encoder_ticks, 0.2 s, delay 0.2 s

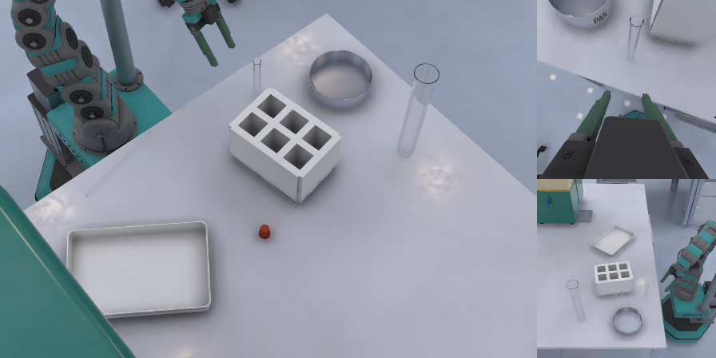R joints -57 -6 -3 23 -13 28 40, 301 242 837, 44 12 -89, 25 -97 0, 58. Torso joints 182. Camera 1335 -492 2391, -38 33 -86, 64 77 1
1401,1978,2018,2313,1904,2368,2508,58,182

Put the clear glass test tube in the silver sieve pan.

1340,1974,2045,2315,1812,2367,2550,53,182
